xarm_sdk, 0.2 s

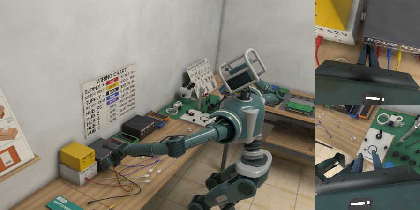R 291 -390 259, 54 40 -74, 59 -81 0, 26. L 583 545 40, 65 -1 -76, -2 -100 0, 9. Base. Camera -372 1606 1087, 46 -78 -43, -85 -53 4
right.set_servo_cartesian([290.7, -390.4, 259.1, -179.6, -42.0, 35.6])
right.set_gripper_position(201)
left.set_servo_cartesian([583.0, 545.2, 40.1, -179.7, -40.7, -1.4])
left.set_gripper_position(72)
base.move(0.0, 0.0, 0.0)

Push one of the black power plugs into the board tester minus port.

right.set_servo_cartesian([291.8, -390.1, 258.9, -179.6, -41.9, 35.6])
left.set_servo_cartesian([590.2, 544.5, 39.9, -179.5, -41.5, -1.4])
left.set_gripper_position(0)
base.move(0.1, 0.0, 0.0)
